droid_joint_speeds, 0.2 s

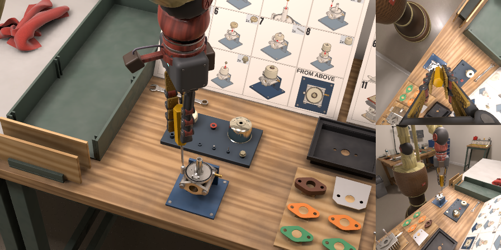R joints 15 7 31 94 0 47 41, 549 -143 174, 0 -1 -100, 83 56 0, 21. Torso joints 246. Base. Camera -183 -324 947, 68 16 -71, 25 -97 2

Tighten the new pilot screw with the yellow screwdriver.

[0.01, 0.02, -0.01, -0.02, 0.03, 0.04, -2.27, 0.91, 0.000, 0.000, 0.000, 0.00]
